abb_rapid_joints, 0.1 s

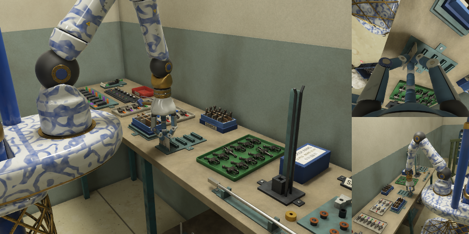R joints 7 33 6 133 -13 15 12, 384 -5 52, -1 0 -100, 100 -1 -1, 0, tips 0 -9 146, 6 4 146, -5 4 146. Torso joints 523. Base. Camera -178 -898 539, 53 77 -37, 81 -58 -4
MoveAbsJ [6.9,32.6,6.5,133.4,-13.5,15.0,12.0], vmax, fine, tool0;
g_MoveTo 0.0;
Set_thumb [0.0,-8.8,145.9];
Set_index [5.6,3.8,145.8];
Set_middle [-4.9,3.9,145.6];
Set_torso [523.3];
Set_base [0.0,0.0,0.0];

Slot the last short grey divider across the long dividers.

MoveAbsJ [7.8,30.2,7.6,133.8,-12.9,17.1,11.5], vmax, fine, tool0;
g_MoveTo 19.8;
Set_thumb [0.0,11.3,133.5];
Set_index [-17.7,-10.4,126.5];
Set_middle [18.8,-10.8,126.6];
Set_base [0.1,0.2,0.0];
